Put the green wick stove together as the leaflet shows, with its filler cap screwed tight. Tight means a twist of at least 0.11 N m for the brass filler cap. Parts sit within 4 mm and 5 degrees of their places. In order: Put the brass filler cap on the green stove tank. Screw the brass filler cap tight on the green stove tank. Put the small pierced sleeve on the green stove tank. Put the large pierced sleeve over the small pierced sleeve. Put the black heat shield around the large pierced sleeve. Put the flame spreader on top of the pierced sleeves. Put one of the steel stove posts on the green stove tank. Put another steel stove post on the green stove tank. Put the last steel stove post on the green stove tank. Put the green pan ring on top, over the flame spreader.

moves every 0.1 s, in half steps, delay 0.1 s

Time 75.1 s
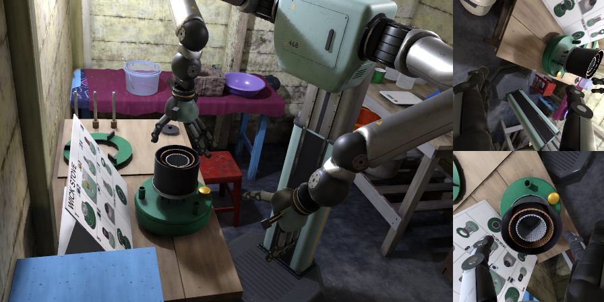C531 R487648499499600500596501472115t500432645i523603629m500565647r477598633e466542563 L545655426465584542446445564126t500576645i523426646m500426647r477426646e633557424

R489504595t500508500m500489500
R487514610t500506500m500489500
R484522619t500506499m500488500
R485528624t500506499m500488500
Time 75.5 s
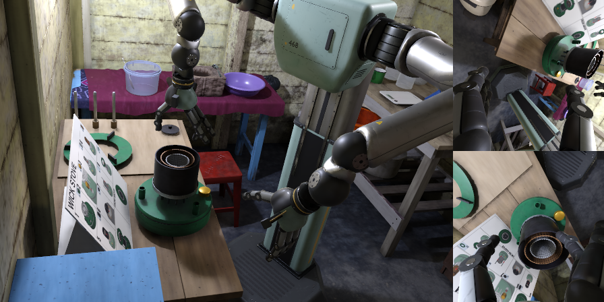C531 R484650520499600500596501472093t500441646i523603629m500552647r477598633e460543584 L545655426465584542446445564126t500576645i523426646m500426647r477426646e633557424

R487532625t500507499m500488500e489542615
R485534624t500508500m500489500e498548621
R485538624t500509500m500488500e511554627
R485540624t500509500m500488500e524554631
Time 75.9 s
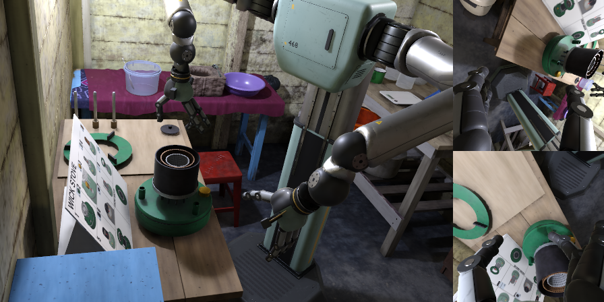C531 R481657547499600500596500473073t500448645i523603629m500539647r477598633e460553612 L545655426465584542446445564126t500576645i523426646m500426647r477426646e633557424

R485540624t500510500m500488500e539552630
R487542622t500509500m500488500e554552633 Le494504499
R487544622t500509500m500494500e569548629
R486544621t500510500m500495500e579534613
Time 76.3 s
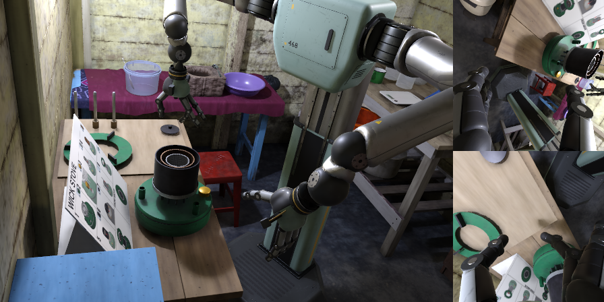C531 R478667573500600499596500473049t500458645i523603629m500525647r477598633e471564643 L545655426465584542446445564126t500576645i523426646m500426647r477426646e633557424

R486544615501500502500t500511500e578526599
R488546614t500512500e577512582
R488544604t500512500e565498560
R489538590t500504499i500499501m500493498r500504496
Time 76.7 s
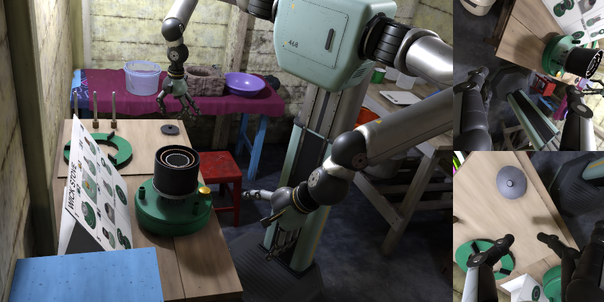C531 R474677598500600500596500473035t500469645i523603629m500522647r477598633e488567662 L545655426465584542446445564126t500576645i523426646m500426647r477426646e633557424

R492534577t500501500i500499500m500500499r500505496
R494532563t500503500i500500499m500501500
R495528552i500501499r500503498
R497524538r500503497
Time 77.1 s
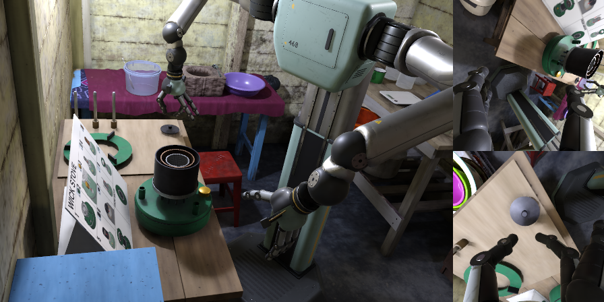C531 R472685613500600500596500473030t500473645i523601630m500521646r477600631e496566667 L545655426465584542446445564126t500576645i523426646m500426647r477426646e633557424

R500520523
R501512512
hold
hold
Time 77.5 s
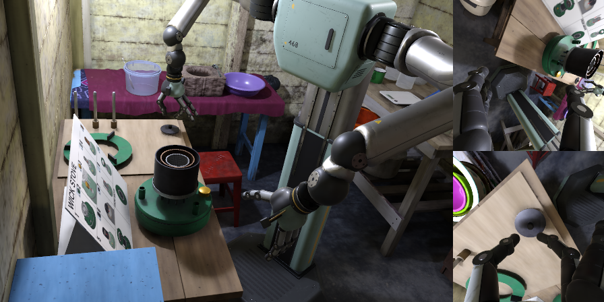C531 R472689618500600500596500473028t500476645i523603629m500522646r477602629e496566668 L545655426465584542446445564126t500576645i523426646m500426647r477426646e633557424

hold
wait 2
R500498497
R502498496
hold
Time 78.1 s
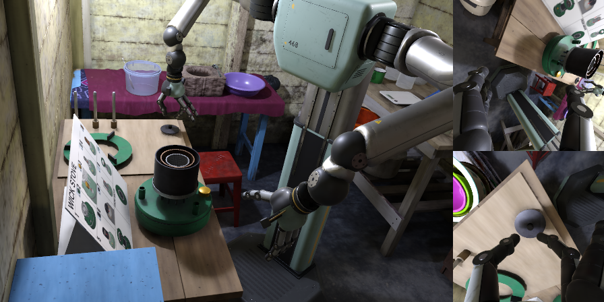C531 R472688617500600500596500473028t500476645i523603629m500522646r477603629e496566667 L545655426465584542446445564126t500576645i523426646m500426647r477426646e633557424

hold
hold
R506514501e479494486
R509532498e466496476
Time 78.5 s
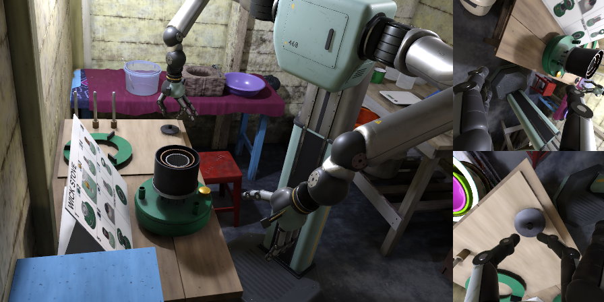C531 R472690617500600500596500473028t500476645i523603629m500522646r477603629e495565666 L545655426465584542446445564126t500576645i523426646m500426647r477426646e633557424

R506544498e457502468
R502546499
R503538500
R503526500
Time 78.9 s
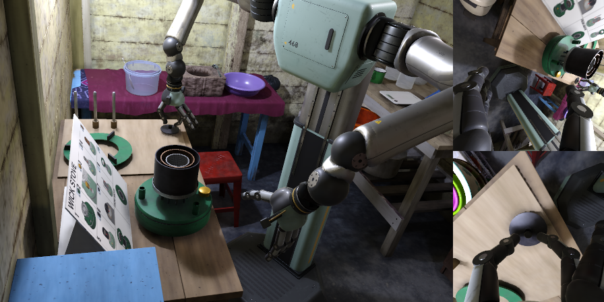C531 R473699617500600500596500473028t500476645i523603629m500522647r477603629e487566660 L545655426465584542446445564126t500576645i523426646m500426647r477426646e633557424

R501512502
hold
hold
hold
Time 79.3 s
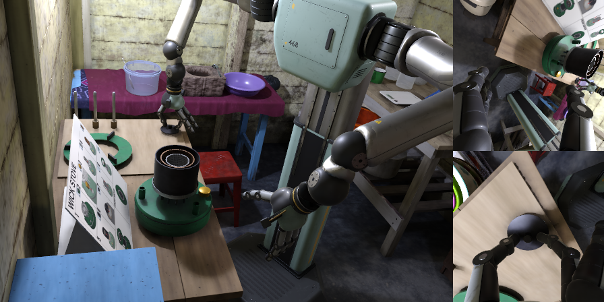C531 R473701617500600500596500473028t500476645i523603629m500522646r477603629e486567659 L545655426465584542446445564126t500576645i523426646m500426647r477426646e633557424

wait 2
Rt500502500m500499501
Rt500506500m500496500
Rm500495500
Rt500505500m500495500
Rt500506500m500495500
Rt500506500m500495500
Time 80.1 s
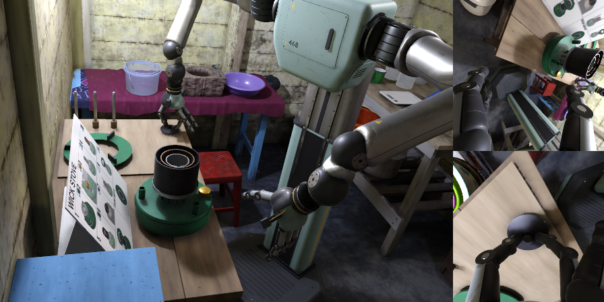C531 R473701617500600500596500473019t500481645i523603629m500518647r477603629e486567659 L545655426465584542446445564126t500576645i523426646m500426647r477426646e633557424

Rt500506500m500495500
Rt500500499m500495500
Rm500495500
Rt500505499i500499501m500497499
R503502500t500511496i500496504m500491496r500496503
